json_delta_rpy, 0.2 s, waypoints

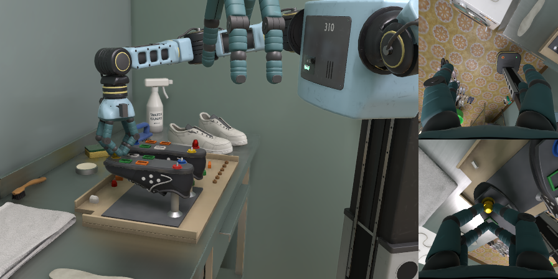R 551 -184 1076, -3 8 -100, -92 -38 0, 11, tips 19 -14 130, 19 14 131, -19 6 128, -19 -6 128. L 430 389 1361, 0 0 -100, 0 -100 0, 112, tips 19 66 131, 19 -66 131, -19 -66 131, -19 66 131. Base. Camera 574 853 1413, -23 -93 -28, -97 23 3

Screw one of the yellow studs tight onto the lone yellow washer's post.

{"right": {"position": {"x": 9.6, "y": 1.2, "z": -1.6}, "rotation": {"roll": -0.1, "pitch": 0.0, "yaw": -29.0}, "grip": 0.00, "thumb": {"thumb_x": 0.0, "thumb_y": 16.0, "thumb_z": -7.0}, "index": {"index_x": 0.0, "index_y": -26.0, "index_z": -13.0}, "middle": {"middle_x": 0.0, "middle_y": -16.0, "middle_z": -8.0}, "ring": {"ring_x": 0.0, "ring_y": 15.0, "ring_z": -8.0}}, "left": {"position": {"x": 0.3, "y": -0.2, "z": 0.1}}, "base": {"forward": -0.1, "left": -0.1, "turn_left": 0.0}}
